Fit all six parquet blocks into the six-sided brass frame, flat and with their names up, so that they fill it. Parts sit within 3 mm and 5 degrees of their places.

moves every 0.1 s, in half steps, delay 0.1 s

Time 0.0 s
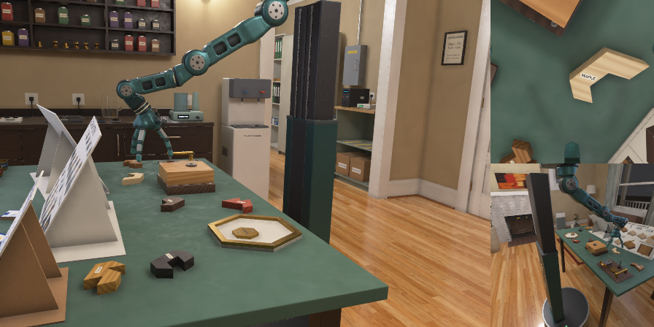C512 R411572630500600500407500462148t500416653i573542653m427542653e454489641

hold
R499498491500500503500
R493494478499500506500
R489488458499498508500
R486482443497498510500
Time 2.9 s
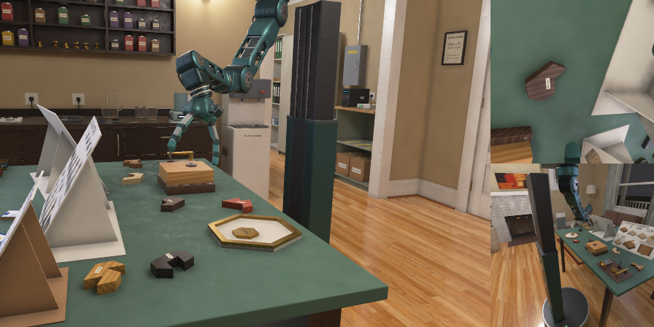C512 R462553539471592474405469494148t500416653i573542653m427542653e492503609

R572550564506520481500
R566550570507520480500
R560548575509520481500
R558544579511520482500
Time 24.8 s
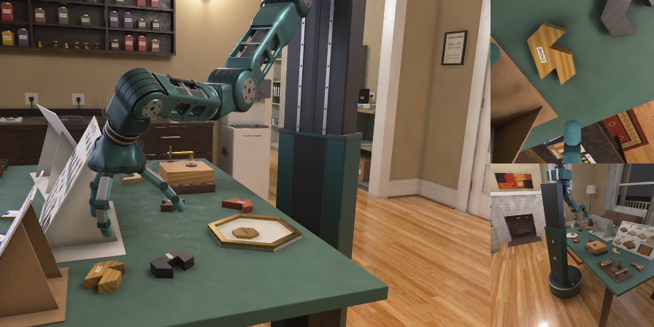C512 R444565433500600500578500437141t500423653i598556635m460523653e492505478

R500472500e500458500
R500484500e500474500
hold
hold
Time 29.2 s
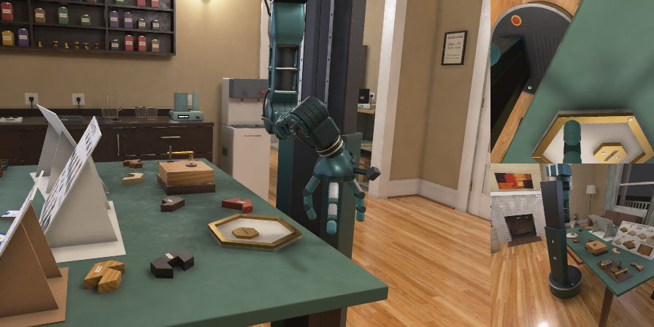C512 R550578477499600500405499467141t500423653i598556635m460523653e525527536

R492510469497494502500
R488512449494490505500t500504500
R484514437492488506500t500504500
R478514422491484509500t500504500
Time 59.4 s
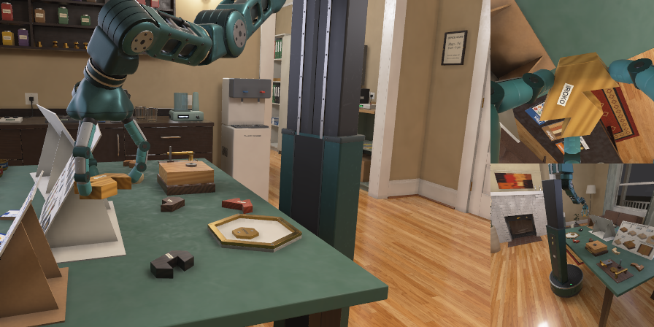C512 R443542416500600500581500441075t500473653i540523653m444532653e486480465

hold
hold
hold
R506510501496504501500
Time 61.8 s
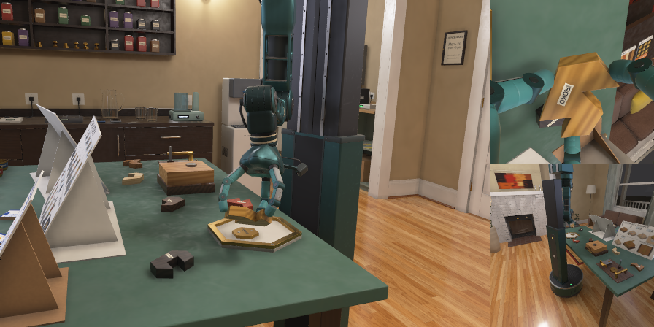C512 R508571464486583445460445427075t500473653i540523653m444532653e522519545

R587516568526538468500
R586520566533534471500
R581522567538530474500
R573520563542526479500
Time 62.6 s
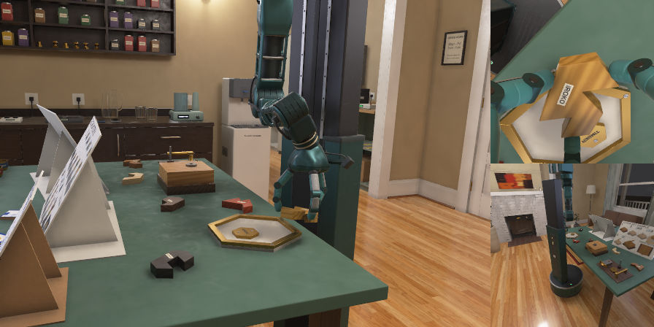C512 R538577491498600491422493438075t500473653i540523653m444532653e516518551

R513504515512504496500
R506502505
R503500500502500499500
hold
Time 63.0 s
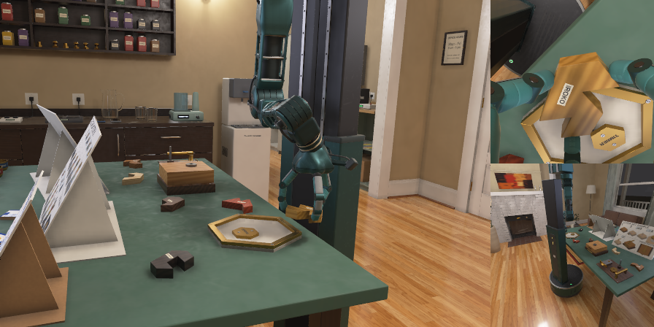C512 R541578495500600499420499440075t500473653i540523653m444532653e515518550

R500500500
B500500499
B499500492
B497500478
B496500461
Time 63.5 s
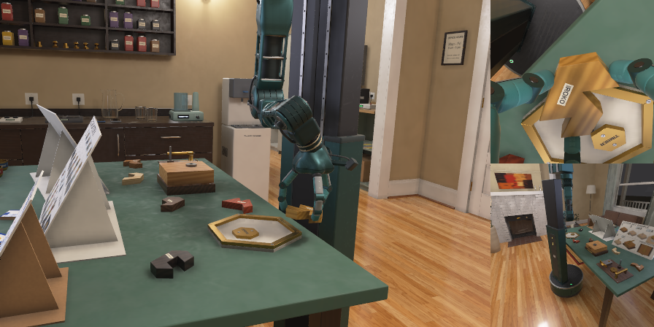C512 R541578495500600499419499441075t500473653i540523653m444532653e516518550

B494500446
B493500435
B492501428
B492501426
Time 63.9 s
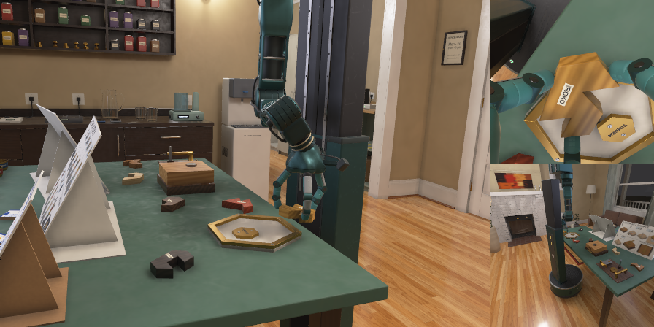C512 R535578496500600499411499455075t500473653i540523653m444532653e519518555

R499500498 B492501428
B492500435
B494500444
B495500456
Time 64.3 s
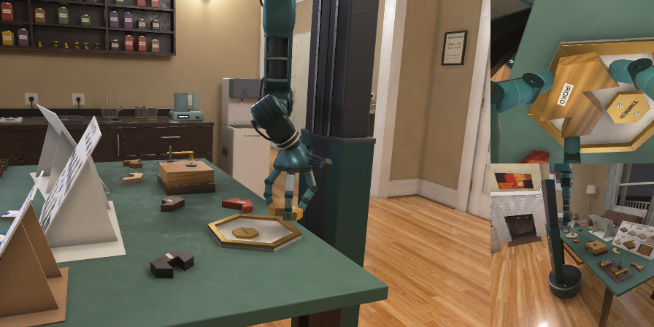C512 R529578498499600499404499471075t500473653i540523653m444532653e524518558

B497500471
hold
hold
R500500500
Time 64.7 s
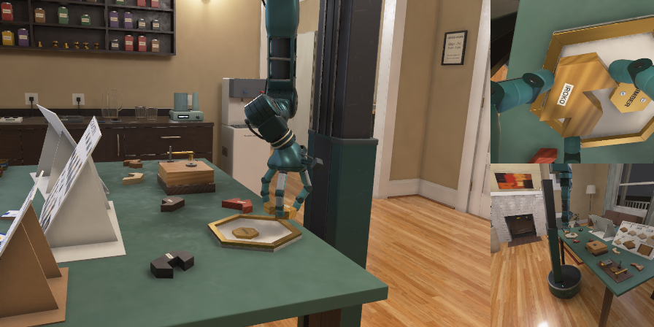C512 R526578499499600499402499480075t500473653i540523653m444532653e526518560

hold
hold
R501500504498502501500
R502506506
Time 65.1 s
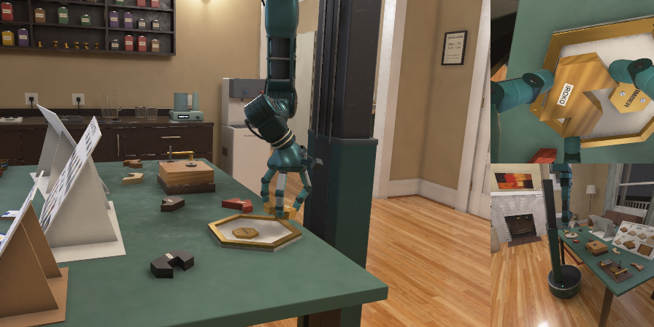C512 R526578499499600499402499480075t500473653i540523653m444532653e526518560

R498520504
R494534499
R493530498502500499500
R498520497
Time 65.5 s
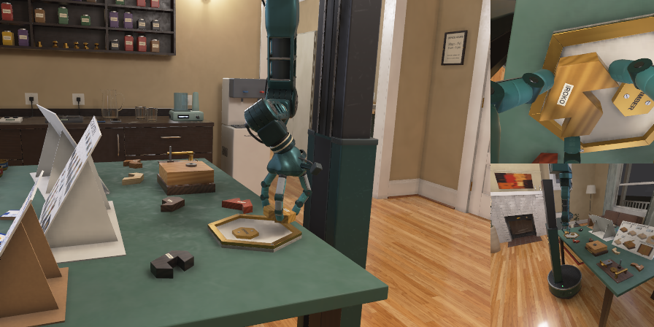C512 R526582500499600499402499480075t500473653i540523653m444532653e526518561

R499510498
hold
hold
hold
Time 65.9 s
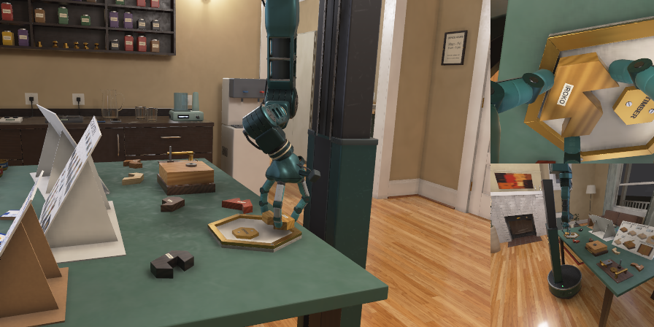C512 R525585500499600499402499480075t500473653i540523653m444532653e526518560

R500504500
R500510497502502499500
R500510497
R499506498
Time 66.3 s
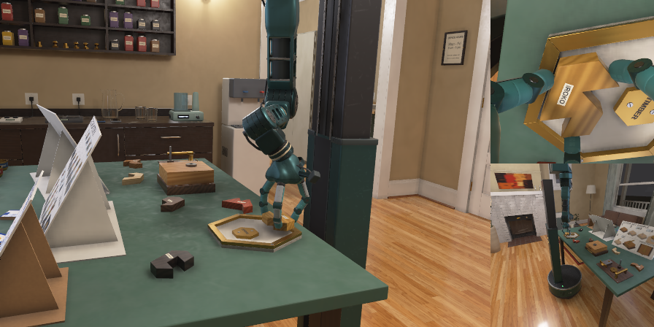C512 R525586499500600500402500481075t500473653i540523653m444532653e526518559

R501504502
R501506502
R501508502
R500510500
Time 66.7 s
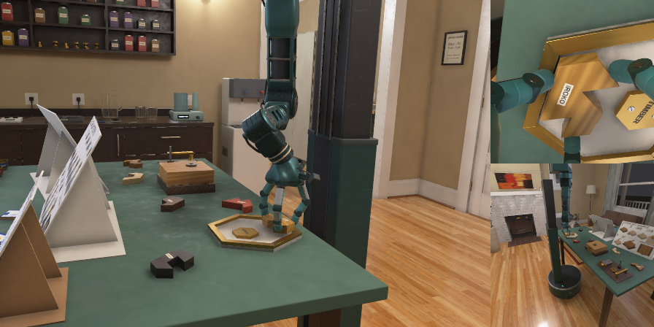C512 R526587499500600500402500481075t500473653i540523653m444532653e526518559

R500508500500498500500
R502506499
R502504499
hold
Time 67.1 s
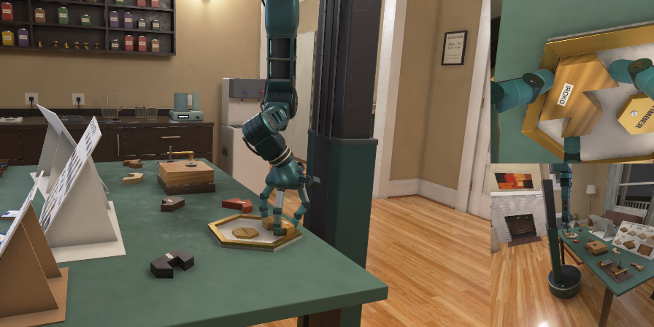C512 R526589499500600500402500480075t500473653i540523653m444532653e526519558

hold
hold
Rt500496500i506503501m496502500
Rt500497499
Rt500497499i506504500m495503499
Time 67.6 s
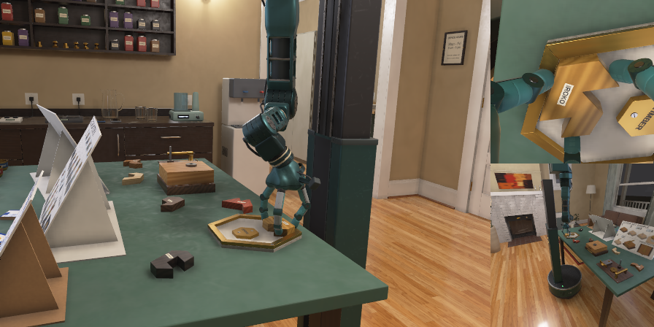C512 R526589499500600500402500480077t500472653i540523653m443533653e526519558

Rt500496500m497502500
Ri501500499m499500500
hold
Rm501499500
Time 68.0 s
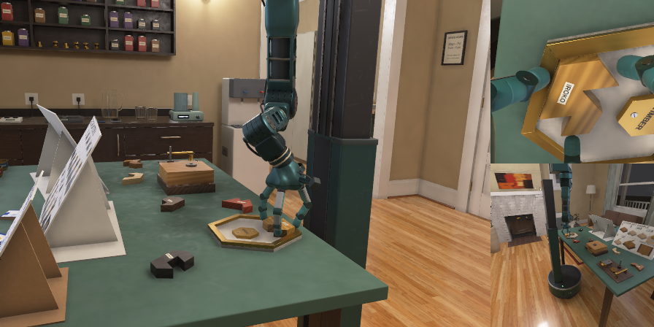C512 R526589499500600500402500480088t500467652i546526653m439535652e526519558

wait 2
R500486500
R500472500
R496456498
R491450491497498502500
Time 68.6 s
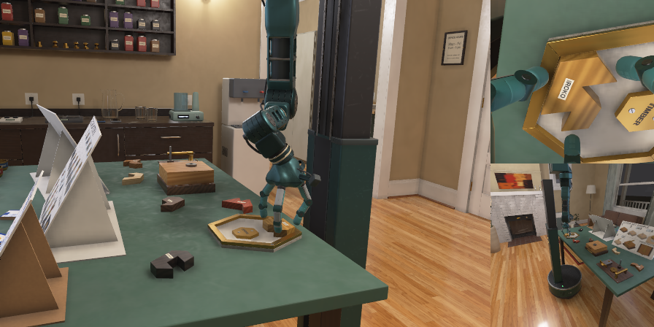C512 R526586499500600500402500480087t500467652i545526652m440535652e526518559

R474460472489492508500
R456478450481486514500
R439490433474482519500
R430494428469478522500
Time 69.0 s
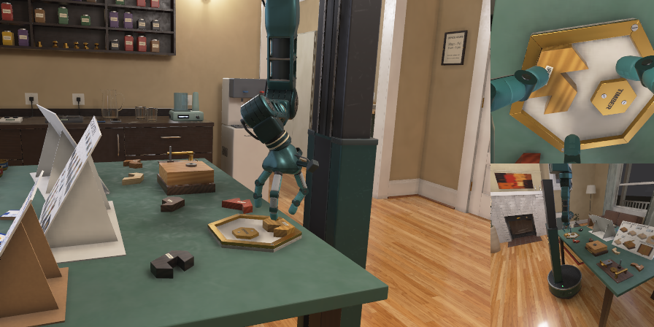C512 R521579494495600492403493476087t500467652i545526652m440535652e526519557

R422492428471476524500
R419488430473472527500
R416486433475470531500
R417484434478466534500
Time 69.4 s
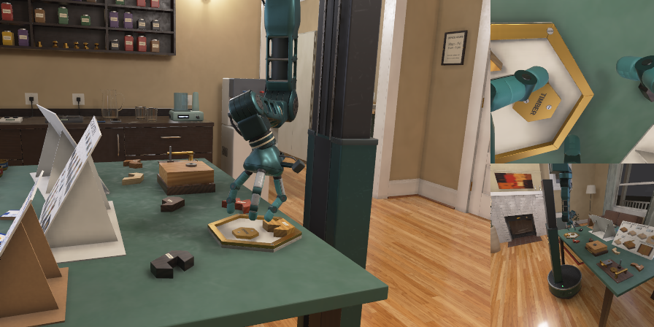C512 R505577478483594470411472463087t500466652i545526652m440535652e525520550

R414482437482460536500
R414482439486456535500
R415482441493448538500
R417484444497442540500
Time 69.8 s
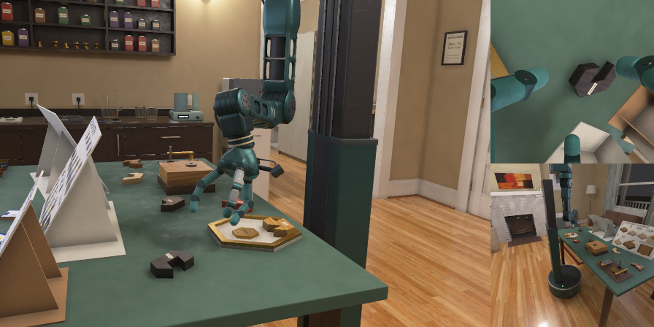C512 R487573465473583452433447447087t500466652i545526652m440535652e521520542

R428490449504436539500
R438498456512434536500
R453504463519432533500
R463510470526432528500
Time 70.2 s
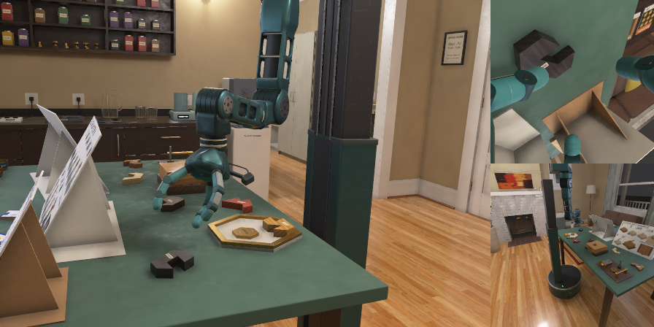C512 R472571454476577441478437426087t500466652i545526652m440535652e516520532

R475516479529434523500
R481518484533434521500
R487518489536434518500
R491516494539436516500
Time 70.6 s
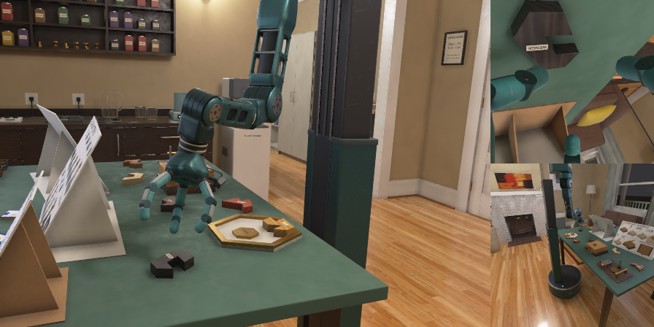C512 R466574449489585448527452416087t500466652i545526652m440535652e510517522

R494516502541436512500
R496514505544438510500
R496508508543444508500
R494502509539452506500
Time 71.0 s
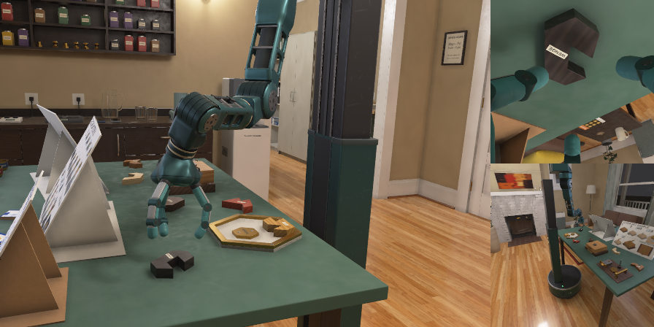C512 R465578450499596472567480428087t500466652i545526652m440535652e507514512

R496500508531460505500
R496498508524470502500
R498498507517480503500
R498498504511488502500
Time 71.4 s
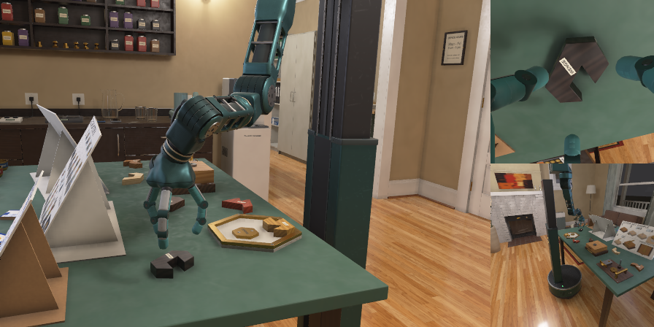C512 R464578452501600495585497448087t500466652i545526652m440535652e505511506

hold
hold
hold
Rt500495500i508505500m507496500
hold
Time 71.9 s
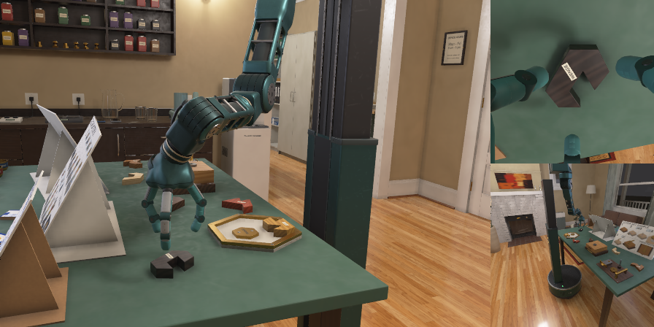C512 R464578453500600500588500453087t500466652i545526652m440535652e505510504

hold
hold
hold
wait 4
R501512492
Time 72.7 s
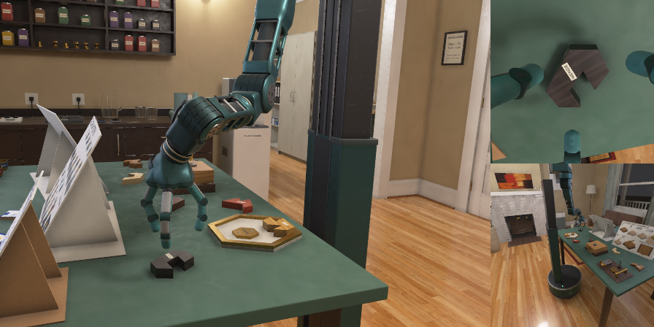C512 R464578453500600500588500453091t500462652i553531653m446531652e505510504

R500526483
R500542480
R500548483
R501544492
